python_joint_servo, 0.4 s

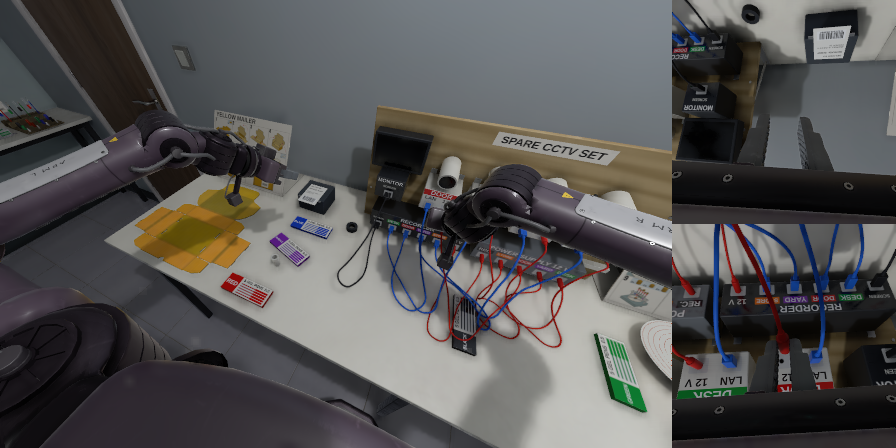R joints 97 28 -98 98 -65 -33 151, 620 -58 221, 66 5 -75, -7 100 0, 11. L joints 84 94 -75 119 -46 -5 100, 552 360 314, 76 -20 -62, 26 97 0, 28. Torso joints 748. Base. Head 24 46. Camera 129 35 659, 63 28 -72, 41 -91 0
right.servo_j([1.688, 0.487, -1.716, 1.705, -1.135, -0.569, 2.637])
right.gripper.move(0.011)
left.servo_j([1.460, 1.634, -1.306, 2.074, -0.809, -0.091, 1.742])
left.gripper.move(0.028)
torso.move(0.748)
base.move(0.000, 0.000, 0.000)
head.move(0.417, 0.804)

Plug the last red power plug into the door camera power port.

right.servo_j([1.670, 0.382, -1.740, 1.448, -1.066, -0.527, 2.555])
right.gripper.move(0.000)
left.servo_j([1.465, 1.635, -1.300, 2.076, -0.819, -0.087, 1.746])
torso.move(0.744)
